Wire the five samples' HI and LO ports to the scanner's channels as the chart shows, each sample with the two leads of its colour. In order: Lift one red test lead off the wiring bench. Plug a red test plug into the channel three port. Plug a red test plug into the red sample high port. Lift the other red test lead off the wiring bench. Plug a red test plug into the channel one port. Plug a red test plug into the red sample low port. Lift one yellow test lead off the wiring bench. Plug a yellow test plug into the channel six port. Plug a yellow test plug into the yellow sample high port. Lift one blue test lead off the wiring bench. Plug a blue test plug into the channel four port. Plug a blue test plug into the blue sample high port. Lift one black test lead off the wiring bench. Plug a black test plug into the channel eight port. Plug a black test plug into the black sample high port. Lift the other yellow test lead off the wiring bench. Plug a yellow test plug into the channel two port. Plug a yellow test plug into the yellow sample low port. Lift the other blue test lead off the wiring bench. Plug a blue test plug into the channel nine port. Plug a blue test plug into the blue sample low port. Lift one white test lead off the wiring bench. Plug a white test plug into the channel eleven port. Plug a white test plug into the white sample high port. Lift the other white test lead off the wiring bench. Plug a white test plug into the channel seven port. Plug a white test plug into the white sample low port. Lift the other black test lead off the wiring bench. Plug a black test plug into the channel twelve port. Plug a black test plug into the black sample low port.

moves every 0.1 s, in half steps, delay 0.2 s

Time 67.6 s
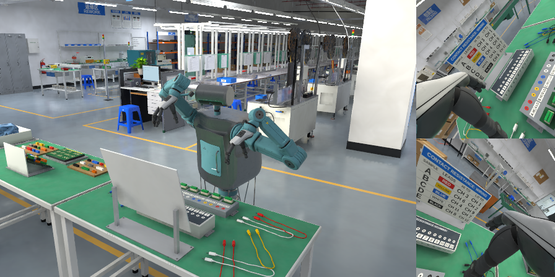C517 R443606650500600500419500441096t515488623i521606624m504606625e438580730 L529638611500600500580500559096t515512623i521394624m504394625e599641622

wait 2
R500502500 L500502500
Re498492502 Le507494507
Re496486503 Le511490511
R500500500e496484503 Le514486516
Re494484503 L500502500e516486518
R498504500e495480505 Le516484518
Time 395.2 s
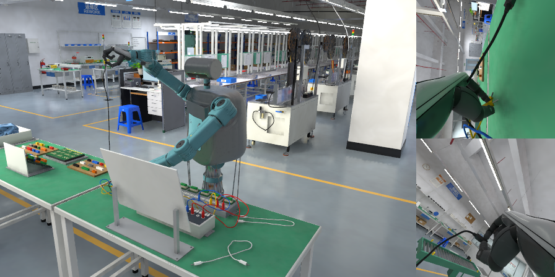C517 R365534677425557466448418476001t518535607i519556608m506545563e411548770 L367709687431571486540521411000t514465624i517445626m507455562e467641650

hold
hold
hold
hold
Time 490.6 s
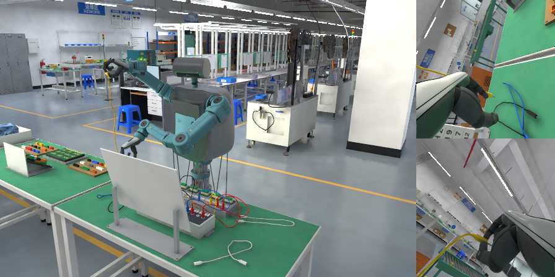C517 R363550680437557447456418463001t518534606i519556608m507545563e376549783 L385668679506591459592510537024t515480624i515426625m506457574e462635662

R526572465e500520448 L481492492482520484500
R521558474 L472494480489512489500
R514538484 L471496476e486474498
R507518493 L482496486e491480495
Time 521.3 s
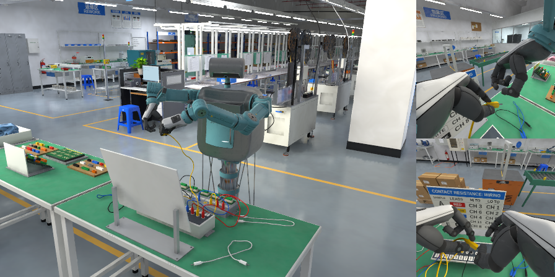C517 R436610628554581475426531440010t518529607i517566608m507543574e423582727 L443612622459577549583510554000t515465624i516444625m506456563e544604643

R496502552497488508500 L558514521470500478500
R502506553497488506500 L567522528470500478500
R504510551499488506500 L571530531470500478500
R504512551499490506500 L573538533471500476500
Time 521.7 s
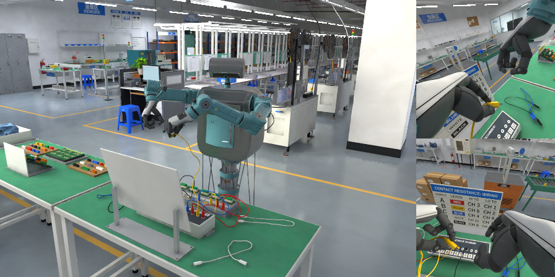C517 R434609638551583477429526435010t518529607i517566608m507543574e416582734 L454615625471591530584509553000t515465624i516444625m506456563e552603639

R504514551499490506500e472502547 L573546533471500476500
R504516551499490506500 L570552535471500476500
R504518549500490504500 L566560534471500476500
R504520547500490504500 L563568532471500476500t505476490i505524489m500499500e536508498
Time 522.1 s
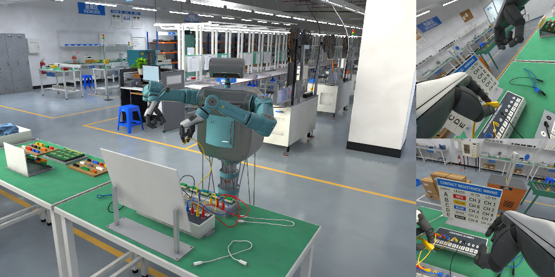C517 R435612649548585480433521429010t518529607i517566608m507543574e409584744 L470623631486599509585507552000t515465624i516444625m506456563e564604637

R503522545497488506500 L559574529470500478500e530510500
R503526543497486508500 L555580527470500478500
R504522535499488508500 L548586522473500477500
R502512518499490506500 L540592517471498476500
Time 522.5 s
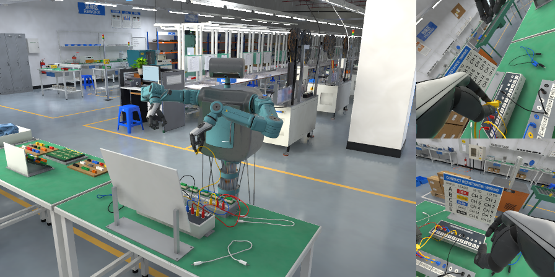C517 R435616659546587482437517424010t518529607i517566608m507543574e405586753 L484638637502599487586505551000t516465624i516444626m506455563e573606637

R501506506500494504500 L531598512471498476500
R500504502500496502500 L524602505470500478500
L516604498470500478500e474542513
R500500500 L509606493472500480500e468542516
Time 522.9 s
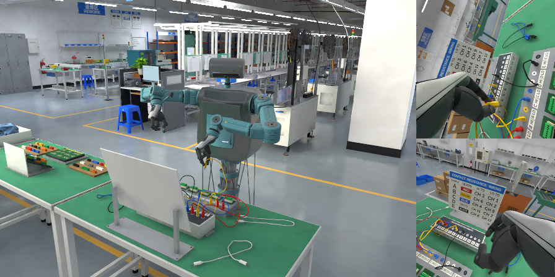C517 R436618663544588484441514420010t518529607i517566608m507543574e403588758 L492655639516594469586502551000t516465624i516444626m506455563e573614638

L498604486480500485500e472542519
L491604477491500493500e481542520
L487592474e488536517
L489570476500500500500e490528513
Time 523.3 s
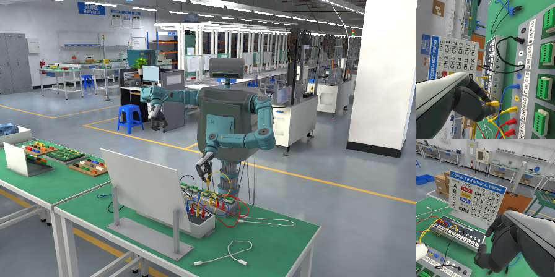C517 R436619663544589484442514420010t518529607i517566608m507543574e403588758 L494679636529582451586500551000t516465624i516444626m506455563e567623641

L492542485t502475490i505527487e493516509
L495518493
hold
hold
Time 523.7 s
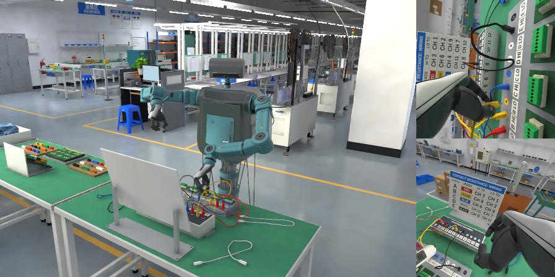C517 R436619663544589484442514420010t518529607i517566608m507543574e403588758 L492692632530582451586499552000t516465624i516444626m506455563e564629644

hold
L500500500
hold
hold
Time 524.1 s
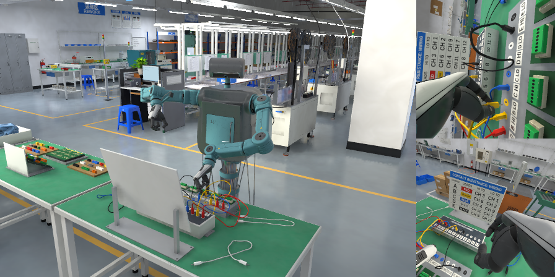C517 R436619663544589484442514420010t518529607i517566608m507543574e403588758 L492692632530582451586500552000t515465624i517445626m506455563e564629644

hold
L498510496499500508500
L499518494500500514500
L500516496501500510500
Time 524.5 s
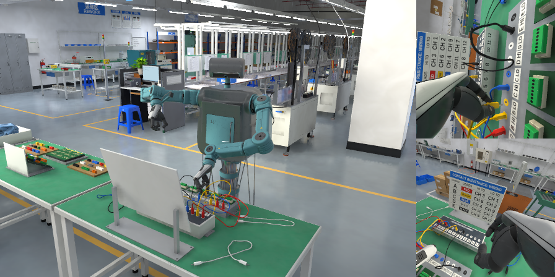C517 R436619663544589484442514420010t518529607i517566608m507543574e403588758 L492692632529582451586500551000t515465624i517445626m506455563e564629644

L500510498
L500508500
L500510500
L500510500
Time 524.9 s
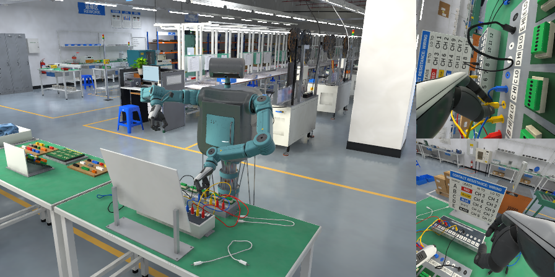C517 R436619663544589484442514420010t518529607i517566608m507543574e403588758 L491695631524584451586506551000t514465624i517445626m506455563e567631645

L502510500
L502508500
L502506498500500500500
hold
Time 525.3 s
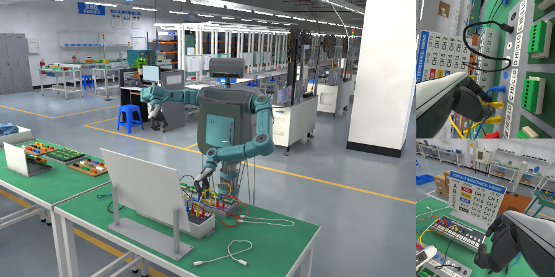C517 R436619663544589484442514420010t518529607i517566608m507543574e403588758 L491697632524584451586506551000t514465624i517445626m506455563e566632646

hold
hold
L502508498504500500500t505469486i506532483
L504514497506500503500t505467484i506534481
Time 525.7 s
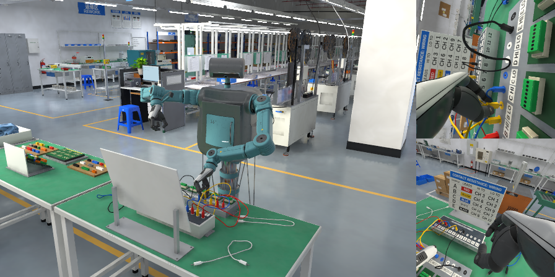C517 R436619663544589484442514420010t518529607i517566608m507543574e403588758 L491697631524584451586506551000t514465624i517445626m506455563e566632646

L506518499t506467484
L508524501
L510526503502500498500
L511530505
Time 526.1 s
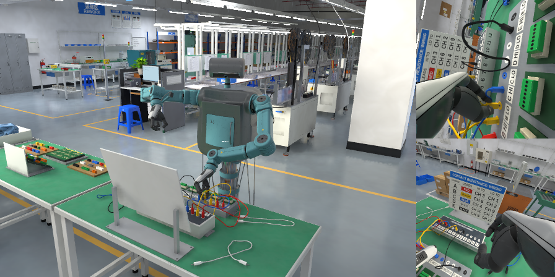C517 R436619663544589484442514420010t518529607i517566608m507543574e403588758 L491698631522585453586507551000t512464624i516445626m506455563e567632646

L513534506
L515538506
hold
L514528504
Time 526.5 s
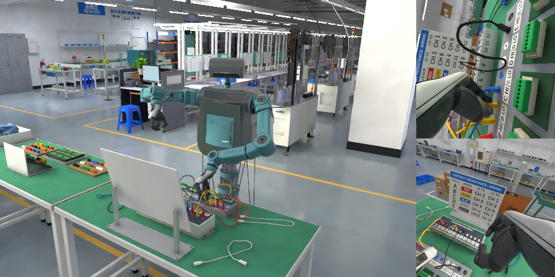C517 R436619663544589484442514420010t518529607i517566608m507543574e403588758 L491700632521585452586508551000t511464623i516445626m506455563e568633647

L510516499
L507504495
L505502495
hold
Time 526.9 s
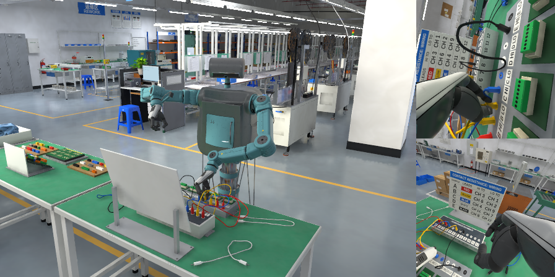C517 R436619663544589484442514420010t518529607i517566608m507543574e403588758 L491700632521586453586507551000t510463623i516444626m506455563e568634647

Li507535480
hold
hold
L500500500500500500500
hold
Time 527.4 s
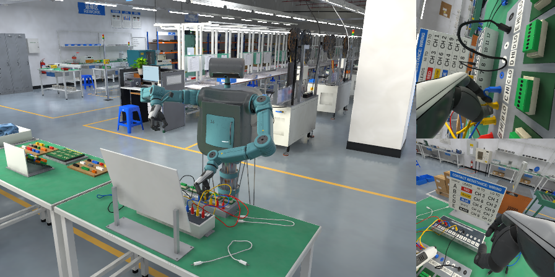C517 R436619663544589484442514420010t518529607i517566608m507543574e403588758 L491700632522586453586506551000t511464623i516445626m506455563e568633646

hold
hold
Lt507469486i506533482
Lt506481493i504519491m500500502
Lt504500499i500499498m500502507
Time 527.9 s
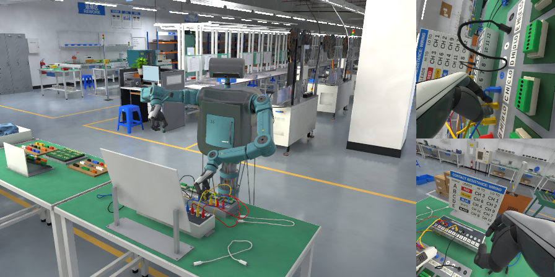C517 R436619663544589484442514420010t518529607i517566608m507543574e403588758 L491700632521586453586507551000t511464623i516445626m506455563e568633646

Lt503510501i499488500m500501506
Lt504510501i499487500
Lt503510501i499487500m500500502
Lt501503500i499490500m500500502
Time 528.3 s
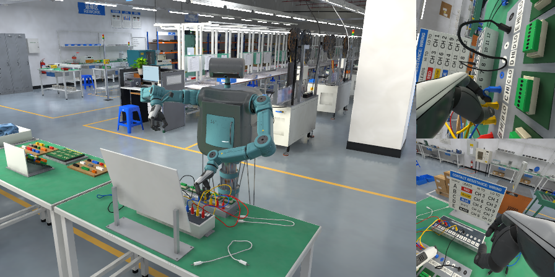C517 R436619663544589484442514420010t518529607i517566608m507543574e403588758 L492700632521586453586507551007t514469624i516439625m506456569e568633646

Lm500500502
L500498500m500500502
L502490502500500498500m500500502
L501478506i500499500m500500502
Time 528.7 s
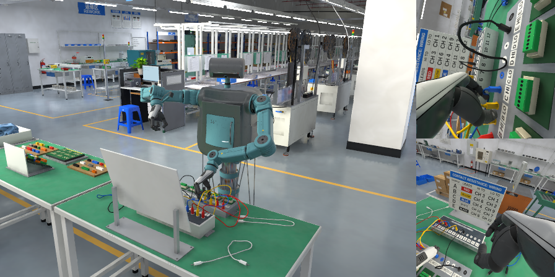C517 R436619663544589484442514420010t518529607i517566608m507543574e403588758 L492700632521586453586507551017t516475624i515430625m506456571e568633646

L497464512i500502500m500500502
L496454514i500504500
L499448512i500504500
L503442510i500503500
